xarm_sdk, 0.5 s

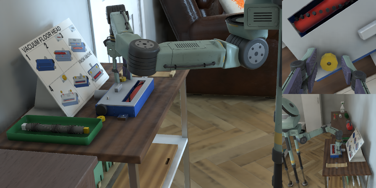R 703 -98 65, 0 0 -100, 54 84 0, 40. Base. Camera 123 1524 696, 28 -88 -38, -96 -27 -8
arm.set_servo_cartesian([703.4, -98.2, 65.1, -180.0, 0.1, 147.6])
arm.set_gripper_position(285)
base.move(0.0, 0.0, 0.0)

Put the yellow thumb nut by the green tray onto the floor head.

arm.set_servo_cartesian([702.5, -53.0, 101.0, -180.0, 0.2, 168.4])
arm.set_gripper_position(328)
base.move(0.0, -0.1, 0.0)
